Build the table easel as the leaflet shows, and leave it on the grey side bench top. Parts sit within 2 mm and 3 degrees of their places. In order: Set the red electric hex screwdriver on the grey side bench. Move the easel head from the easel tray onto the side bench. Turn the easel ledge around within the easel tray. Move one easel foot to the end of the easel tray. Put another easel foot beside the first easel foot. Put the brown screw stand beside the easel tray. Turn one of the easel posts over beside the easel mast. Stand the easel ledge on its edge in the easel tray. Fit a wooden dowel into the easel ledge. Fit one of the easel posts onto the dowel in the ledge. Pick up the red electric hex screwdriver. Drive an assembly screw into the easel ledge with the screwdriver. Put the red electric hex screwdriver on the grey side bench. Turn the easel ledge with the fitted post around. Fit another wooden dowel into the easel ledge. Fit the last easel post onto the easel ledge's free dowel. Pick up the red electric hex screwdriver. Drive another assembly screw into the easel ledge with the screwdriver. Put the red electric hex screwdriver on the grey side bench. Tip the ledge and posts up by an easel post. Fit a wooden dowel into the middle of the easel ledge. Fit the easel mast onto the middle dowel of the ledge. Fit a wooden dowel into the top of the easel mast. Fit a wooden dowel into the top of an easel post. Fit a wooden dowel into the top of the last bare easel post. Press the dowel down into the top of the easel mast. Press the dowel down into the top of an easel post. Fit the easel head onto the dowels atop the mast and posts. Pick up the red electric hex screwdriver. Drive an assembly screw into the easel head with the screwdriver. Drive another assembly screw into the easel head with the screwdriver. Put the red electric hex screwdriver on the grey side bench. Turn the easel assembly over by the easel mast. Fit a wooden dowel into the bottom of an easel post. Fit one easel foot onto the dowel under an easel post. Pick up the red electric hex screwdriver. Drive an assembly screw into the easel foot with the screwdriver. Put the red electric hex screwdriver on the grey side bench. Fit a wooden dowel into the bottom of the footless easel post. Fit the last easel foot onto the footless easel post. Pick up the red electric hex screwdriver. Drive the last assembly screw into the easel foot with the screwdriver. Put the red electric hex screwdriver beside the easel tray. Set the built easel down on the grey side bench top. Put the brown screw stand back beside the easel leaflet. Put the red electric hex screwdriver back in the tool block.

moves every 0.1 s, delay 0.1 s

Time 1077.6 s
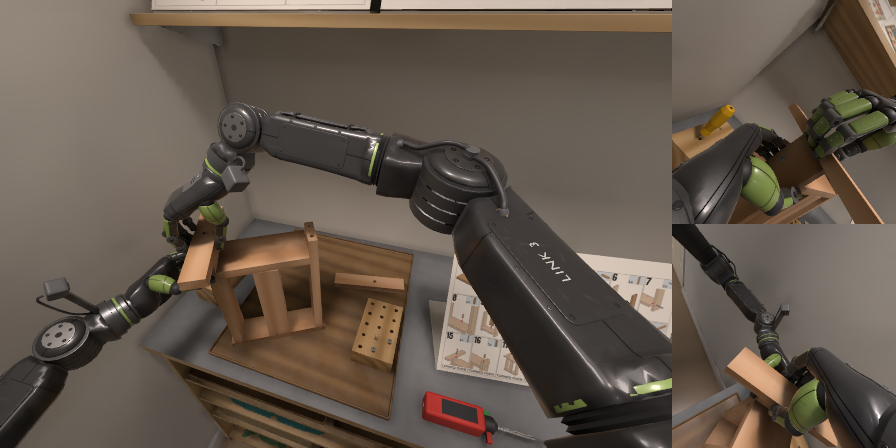C538 R440581336495600499403495474033t516523624i520571625m504570625r488570622l472566609e535543320 L438596340598500521521501402053t515486624i521418625m504418625r488417622l473423609e383607232 E487538

hold
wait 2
R500512499
R501513499
R501513499
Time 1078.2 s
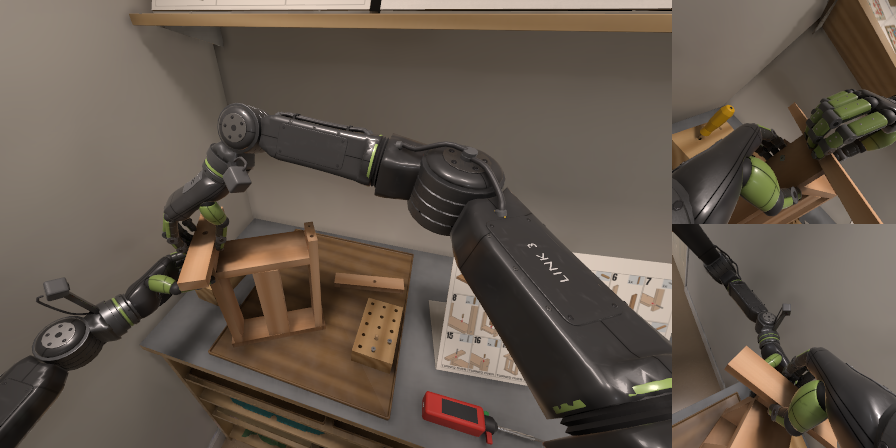C538 R440581336495600500404495473033t517522624i519571625m504570625r488569621l472566609e534543320 L438596340598500521521501402053t515486624i521418625m504418625r488417622l473423609e383607232 E487538

hold
R501511499
R501510499
R501508499
R502506499
R502506499499498499500
R502506499500497499500
R502506499500497500500
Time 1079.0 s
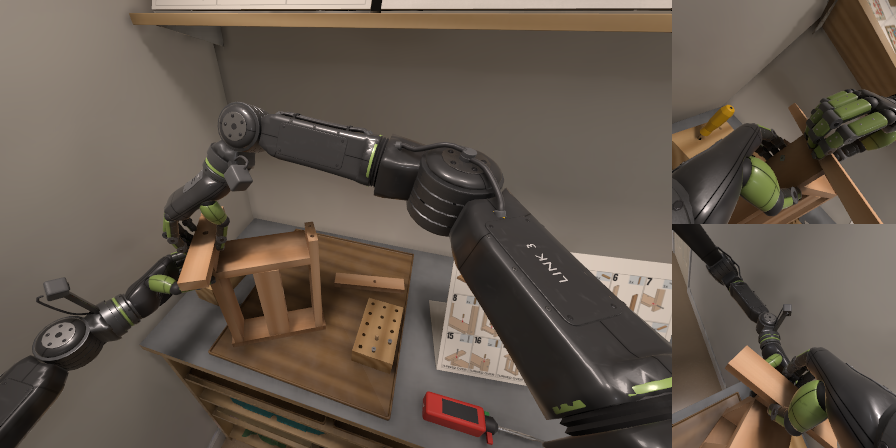C538 R440581336496600499404496471033t518523624i519571625m504570625r488569621l472566609e534543319 L439596340598500521521501402053t515486624i521418625m504418625r488417622l473423609e384607232 E487538

hold
hold
R501505499
R501503499500499499500
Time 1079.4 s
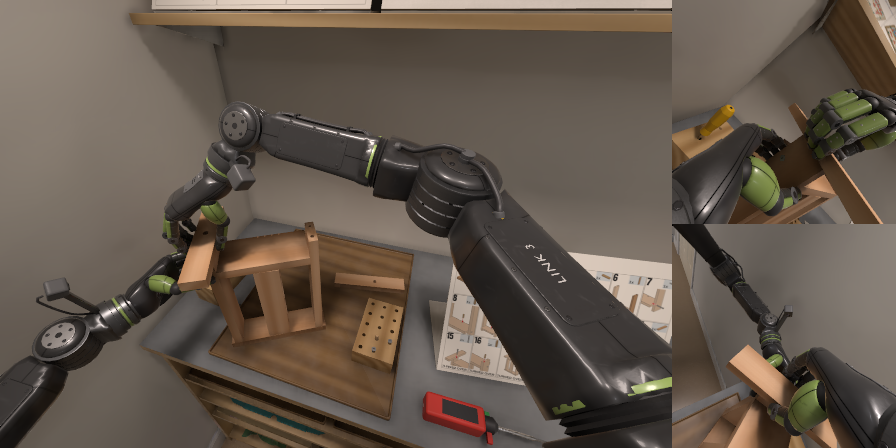C538 R440581336495600499405495470033t518523624i519571625m504570625r488569621l472566609e534544319 L439596340598500521521501402053t515486624i521418625m504418625r488417622l473423609e384607232 E487538

R501503499500497499500
R501503499500496500500
R502503498500496500500
R502503498500496499500
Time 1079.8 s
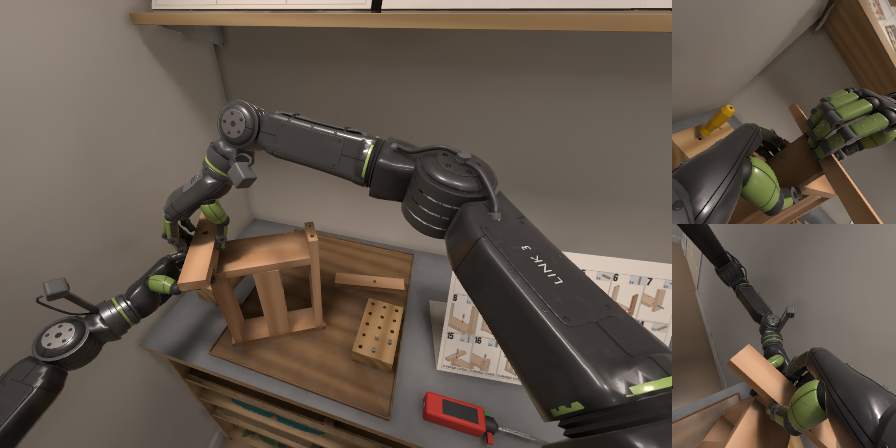C538 R440581336496600499406495465033t519523624i519571625m504570625r488568621l472566609e533544319 L439596340598500521521501402053t515486624i521418625m504418625r488417622l473423609e384607232 E487538

Rt501548476r500495499
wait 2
R502502499
R502500499
Rt500548476
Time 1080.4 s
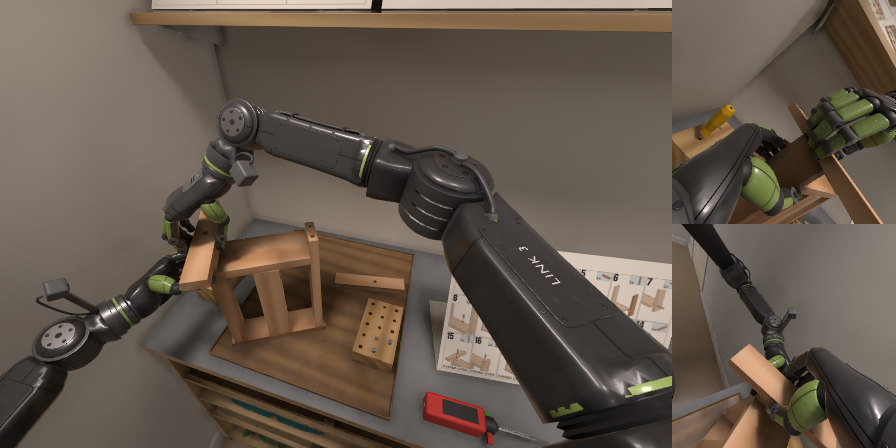C538 R440581336496600499407496463033t519523624i519572625m504570625r488568621l472566609e532544319 L439596340598500521521501402053t515486624i521418625m504418625r488417622l473423609e384607231 E487538

Rt499538485i501477493m500489497r500496499
Rt499514497i501492499m500496499r500499500
Rt500499500i500501500m500501500r500501500l500501500
Rt500497500i499503500m501503500r500503500l500504500
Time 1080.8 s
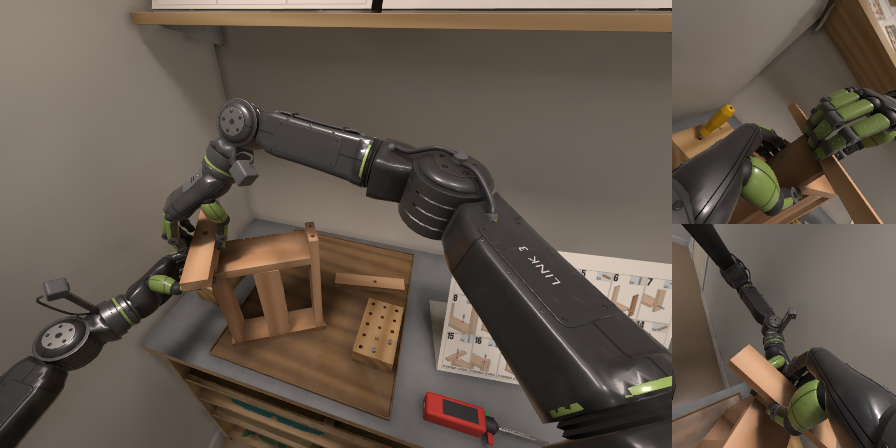C538 R440581336496600499407496463035t519521624i519573626m504571625r487569621l472566609e532544319 L439596340598500521521501402053t515486624i521418625m504418625r488417622l473423609e384607231 E487538

Rt500496500i499505500m500505500r500505500l500506500
Rt498490500i501510500m500511500r500510500l500514500
Rt497493500i502507500m500507500r500508500
Rt497497500i502501500m500502500 Lt504448479m500518496
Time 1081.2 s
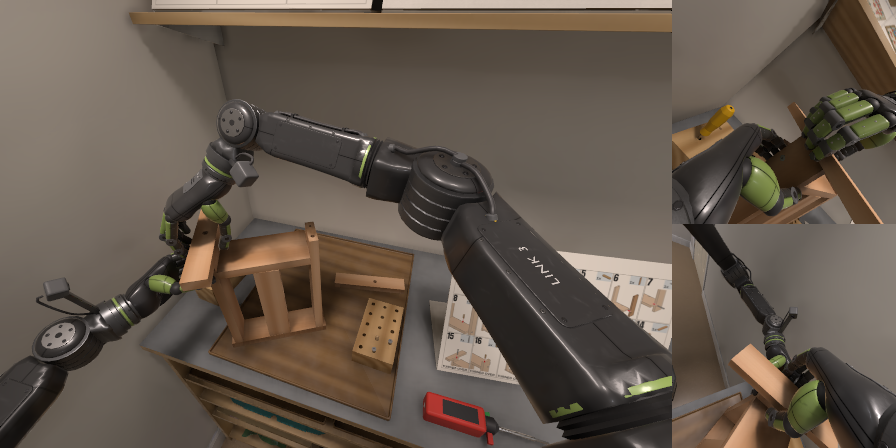C538 R441581336497600499407496463053t517513624i520582626m504581625r487578621l472579609e532544319 L439596340598500521521501402053t515486624i521418625m504418625r488417622l473423609e384607231 E487538

Rt498501500i501497500l500502500
hold
hold
R501488499t500501500
R503478499t500499500i500502499m500502500r500502500l500502500
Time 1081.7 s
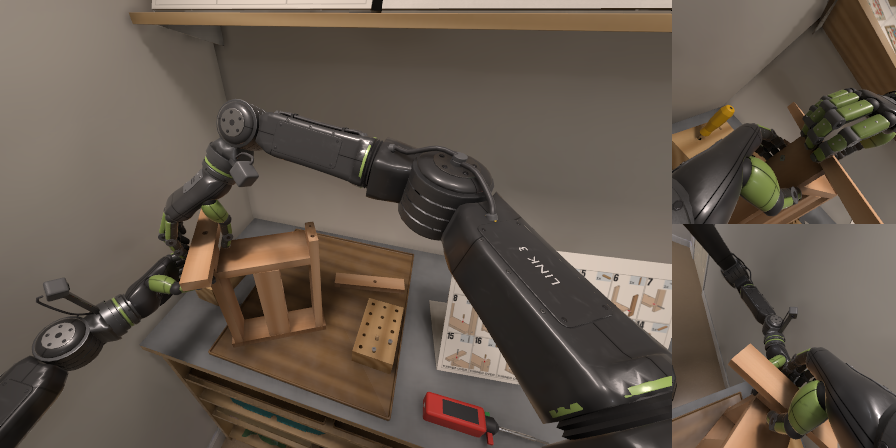C538 R441581336497600498407496463050t515514624i520579626m504579625r487579621l472581609e532544319 L439596340598500521521501402053t515486624i521418625m503418625r488417622l473423609e384607231 E487538

R510474497499498499500e501486497
R521477494497496498500i500501500e510487499
R535483491496494497500e519492504
R545490487495491495500e527498505
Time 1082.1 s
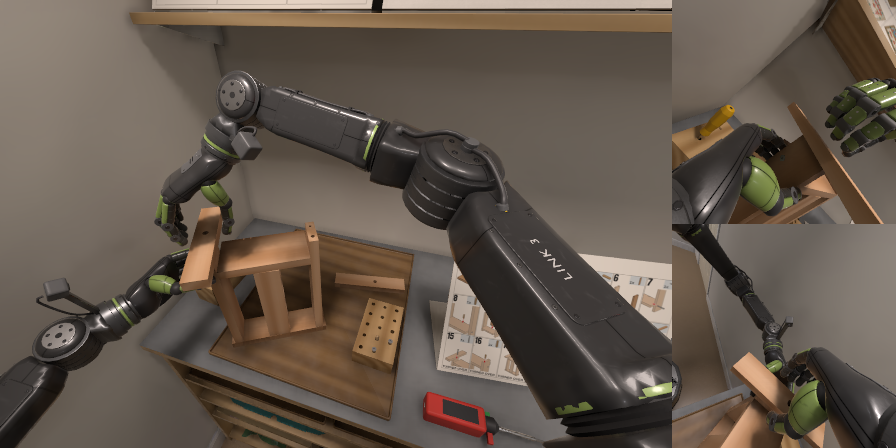C538 R447571334499600496409497459053t515513624i521581625m504581625r487581621l472583609e537538319 L439596340598500521521501402053t515486624i521418625m503418625r488417622l473423609e384607232 E487538

R551495486494490494500e530500505
R552497485493489493500e530502503
R552502484493489493500e529505503
R551509483493489493500e530508502
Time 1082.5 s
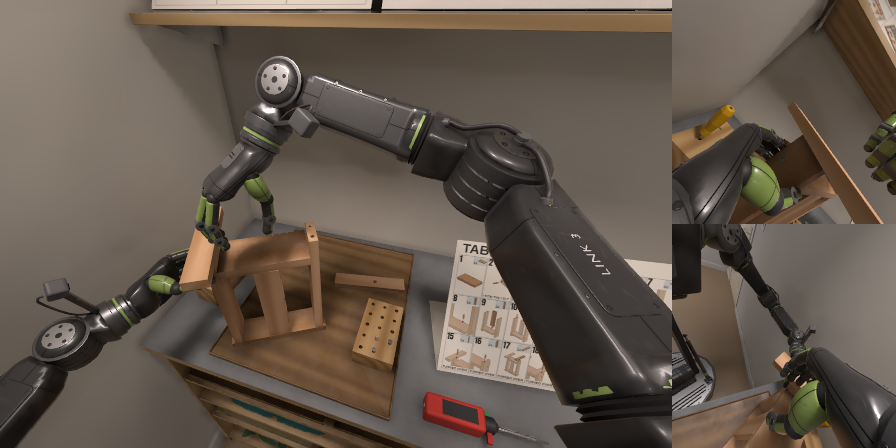C538 R468569328509599488416501446053t515513624i520580625m504581625r487581621l472583609e551539320 L439596340598500521521501402053t515486624i521418625m503418625r488417622l473423609e384607231 E487538

R549517483493488493500
R546523483493488493500
R544528483493489492500
R543530482493489492500
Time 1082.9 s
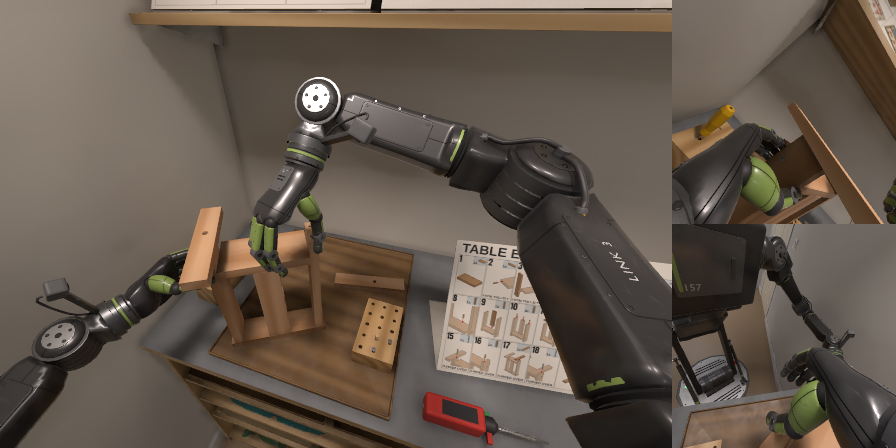C538 R489577321521596481427503432053t515513624i520580625m504581625r487581621l472583609e563546320 L439596340598500521521501402053t515486624i521418625m503418625r488417622l473423609e384607231 E487538

R542531482493489493500e522518498
R542531483494489493500e523516496
R542531482494489493500e520516496
R541531482493489493500e520518495
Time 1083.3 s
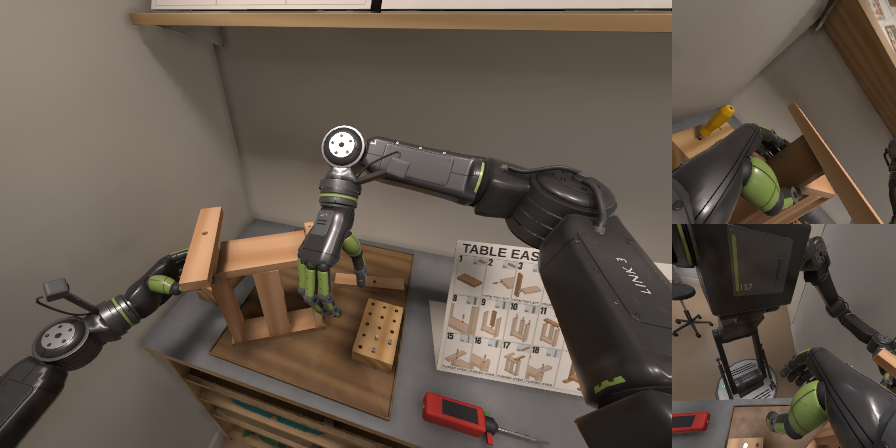C538 R508591314535591477439504421053t515513624i520580625m504581625r487581621l472583609e574553319 L439596340598500521521501402053t515486624i521418625m503418625r488417622l473423609e384607231 E487538

R541532483493489493500e519517494
R541533484494489494500
R539534485495490494500
R539535485495491494500
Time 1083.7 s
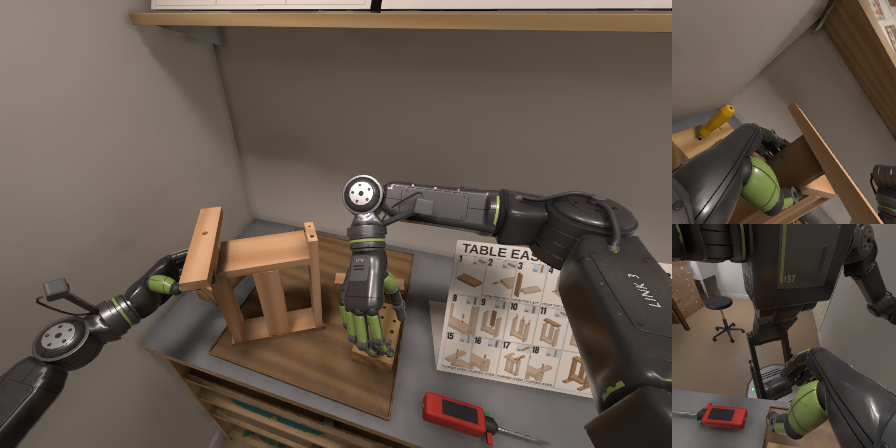C538 R526605307547585476453501412053t515513624i520580625m504581625r487581621l472583609e582561316 L439596340598500521521501402053t515486624i521418625m503418625r488417622l473423609e384607231 E487538

R538536485494491494500
R537536486494490494500e511509494
R536536486495491495500e509504495
R536535487496492495500e509509494
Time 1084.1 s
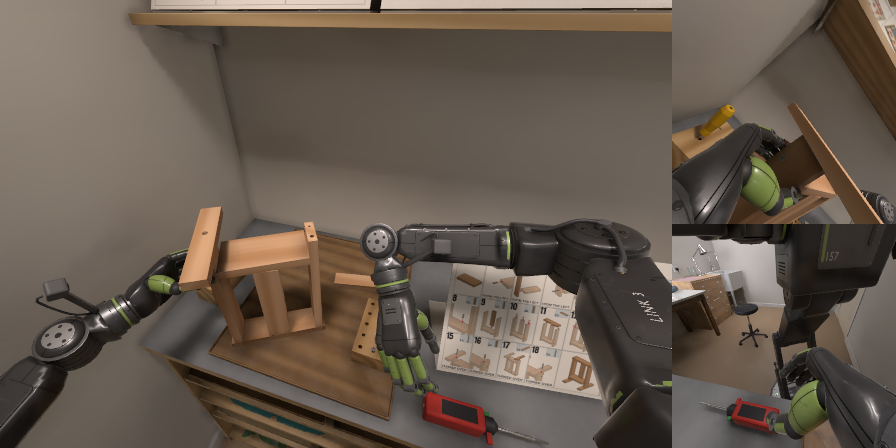C538 R543621301558578476466496406053t515513624i520580625m504581625r487581621l472583609e588566312 L438596340598500521521501402053t515486624i521418625m503418625r488417622l473423609e383607232 E487538

R532532488496492495500e506511495
R527527490496493496500e503503498
R521520492497495497500e500500500
R514514494499496498500e501503499
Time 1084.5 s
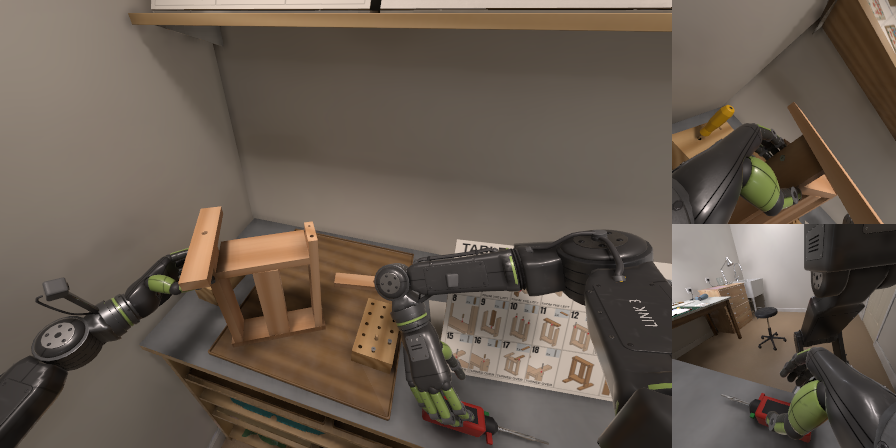C538 R556634296566572478476492403053t515513624i520580625m504581625r487581621l472583609e589569311 L438596340598500521521501402053t515486624i521418625m503418625r488417622l473423609e383607232 E487538

R509508496499497499500
R506504498
R503502499
hold
